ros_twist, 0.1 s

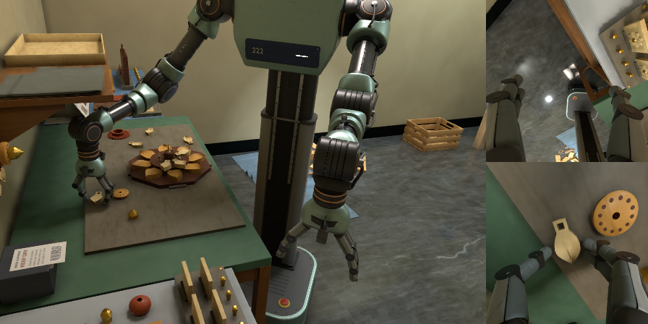R 454 -484 29, 0 -1 -100, -23 97 -1, 47, tips 0 -32 145, 12 32 146, -12 32 146. L 656 237 191, 0 0 -100, 0 -100 0, 126, tips 0 75 145, 12 -74 147, -12 -74 147. Base. Camera 1271 262 720, -84 -27 -47, -33 94 5

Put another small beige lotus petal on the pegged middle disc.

right_twist: {linear: {x: 0.000, y: 0.001, z: 0.004}, angular: {x: 0.04, y: 0.02, z: 0.00}}
right_gripper: {position: 0.046}
right_thumb: {thumb_x: 0.000, thumb_y: 0.021, thumb_z: 0.000}
right_index: {index_x: 0.000, index_y: -0.021, index_z: 0.000}
right_middle: {middle_x: 0.000, middle_y: -0.021, middle_z: 0.000}
left_twist: {linear: {x: 0.000, y: 0.000, z: 0.000}, angular: {x: 0.00, y: 0.00, z: 0.00}}
left_gripper: {position: 0.126}
left_thumb: {thumb_x: 0.000, thumb_y: 0.000, thumb_z: 0.000}
left_index: {index_x: 0.000, index_y: 0.000, index_z: 0.000}
left_middle: {middle_x: 0.000, middle_y: 0.000, middle_z: 0.000}
cmd_vel: {linear: {x: 0.000, y: 0.000}, angular: {z: 0.00}}
